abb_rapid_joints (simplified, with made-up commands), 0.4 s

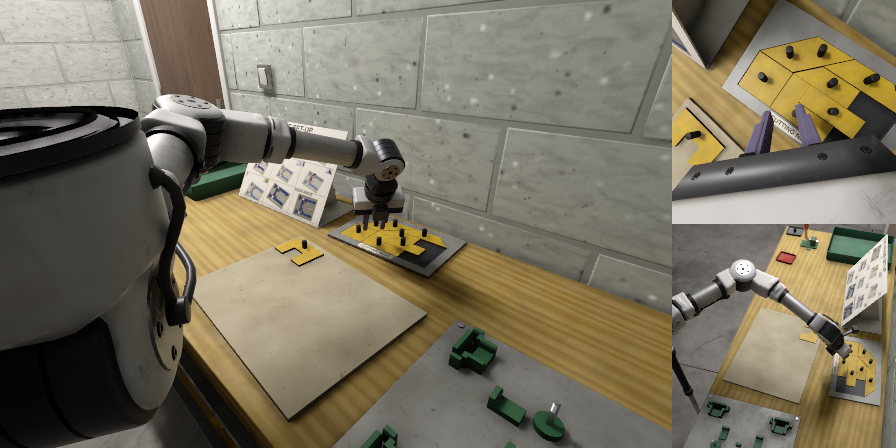R joints -60 96 108 83 111 66 -81, 851 285 70, 31 36 -88, 76 -65 0, 32. Torso joints 680. Base. Camera 251 -205 472, 61 64 -46, 71 -70 -3
MoveAbsJ [-60.2,96.1,108.2,83.2,110.6,65.7,-80.8], v10, fine, tool0;
g_MoveTo 31.8;
Set_torso [680.1];
Set_base [0.0,0.0,0.0];

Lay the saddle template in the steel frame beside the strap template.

MoveAbsJ [-71.5,100.0,108.3,93.3,112.7,67.9,-88.8], v300, fine, tool0;
